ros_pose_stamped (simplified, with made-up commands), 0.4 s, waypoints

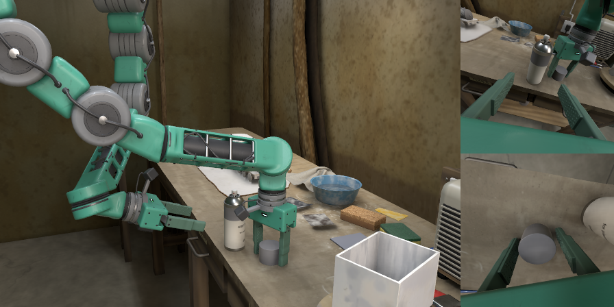R 430 101 9, 0 0 -100, -86 52 0, 68. L 250 74 97, 72 60 -35, 64 -77 0, 85. Base. Camera 587 -778 502, -27 93 -26, 96 28 0
right_pose: {position: {x: 0.4303, y: 0.1008, z: 0.0093}, orientation: {x: 0.491, y: -0.871, z: -0.001, w: 0.001}}
right_gripper: {position: 0.0677}
left_pose: {position: {x: 0.2497, y: 0.0737, z: 0.0968}, orientation: {x: -0.771, y: -0.280, z: -0.538, w: 0.195}}
left_gripper: {position: 0.0850}
base: {forward: 0.0000, left: 0.0000, turn_left: 0.000}

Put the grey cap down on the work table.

right_pose: {position: {x: 0.4308, y: 0.1001, z: 0.0472}, orientation: {x: 0.492, y: -0.871, z: -0.001, w: 0.002}}
right_gripper: {position: 0.0847}
left_pose: {position: {x: 0.2497, y: 0.0738, z: 0.0968}, orientation: {x: -0.770, y: -0.281, z: -0.538, w: 0.194}}
base: {forward: -0.0001, left: 0.0002, turn_left: 0.000}
